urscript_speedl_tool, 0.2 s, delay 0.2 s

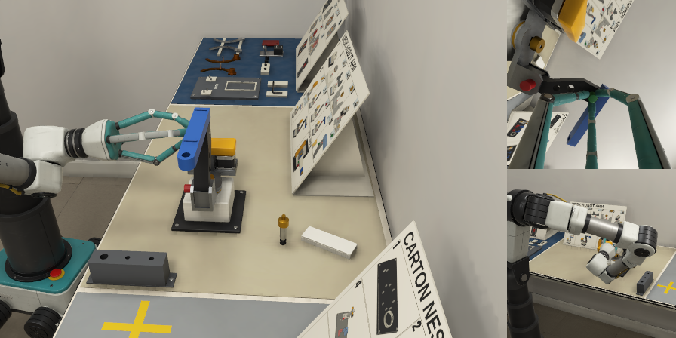R -138 464 843, 99 -11 -2, -11 -99 1, 13, tips 0 -11 199, 12 7 201, -12 8 200. Base. Camera 686, -1 55 84, 100 1 0

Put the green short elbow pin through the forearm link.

speedl(in_tool([0.000, 0.000, 0.000, 0.00, 0.00, 0.00]), a=5)
rq_move(240)
set_thumb([0.000, -0.046, 0.005])
set_index([0.059, 0.037, 0.014])
set_middle([-0.060, 0.040, 0.015])
set_base([0.000, 0.000, 0.00])
